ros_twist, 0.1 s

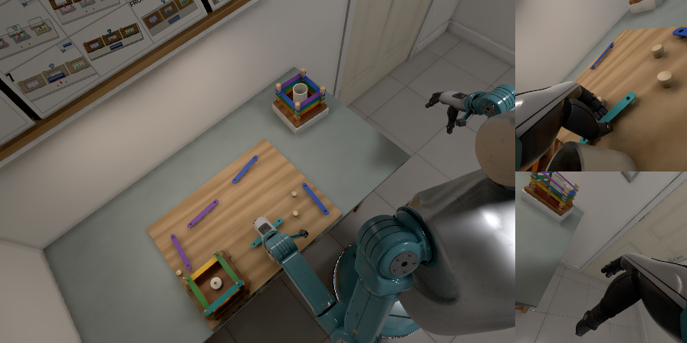R 414 -228 169, 0 0 -100, 100 0 0, 96, tips 15 -12 123, 21 106 124, 4 106 125. L 280 455 26, 3 2 -100, -93 -35 -4, 15, tips 16 -33 124, 21 -63 125, 4 -63 125. Base. Camera -4 452 1070, 45 -4 -89, -31 -94 -12

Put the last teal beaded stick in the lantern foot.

right_twist: {linear: {x: 0.000, y: 0.000, z: 0.000}, angular: {x: 0.00, y: 0.00, z: 0.00}}
right_gripper: {position: 0.096}
right_thumb: {thumb_x: 0.000, thumb_y: 0.000, thumb_z: 0.000}
right_index: {index_x: 0.000, index_y: 0.000, index_z: 0.000}
right_middle: {middle_x: 0.000, middle_y: 0.000, middle_z: 0.000}
left_twist: {linear: {x: 0.003, y: 0.002, z: 0.037}, angular: {x: 0.00, y: 0.00, z: 0.00}}
left_gripper: {position: 0.000}
left_thumb: {thumb_x: 0.000, thumb_y: 0.000, thumb_z: 0.000}
left_index: {index_x: 0.000, index_y: 0.000, index_z: 0.000}
left_middle: {middle_x: 0.000, middle_y: 0.000, middle_z: 0.000}
cmd_vel: {linear: {x: 0.000, y: 0.000}, angular: {z: 0.00}}
